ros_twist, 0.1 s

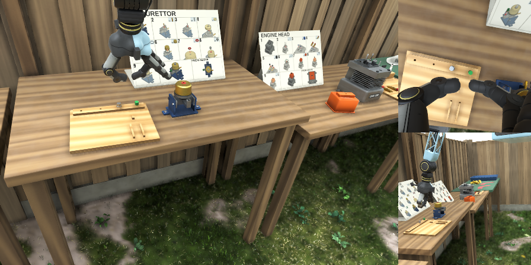R 787 -222 126, 29 4 -96, 22 -98 3, 14, tips 0 -20 158, 30 124 157, 0 17 160, -30 122 159. Camera -36 -156 503, 76 -30 -58, -31 -95 9

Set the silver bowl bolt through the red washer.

twist: {linear: {x: 0.013, y: 0.087, z: -0.134}, angular: {x: 0.06, y: -0.14, z: -0.38}}
gripper: {position: 0.014}
thumb: {thumb_x: 0.000, thumb_y: 0.000, thumb_z: 0.000}
index: {index_x: 0.000, index_y: 0.000, index_z: 0.000}
middle: {middle_x: 0.000, middle_y: 0.000, middle_z: 0.000}
ring: {ring_x: 0.000, ring_y: 0.000, ring_z: 0.000}
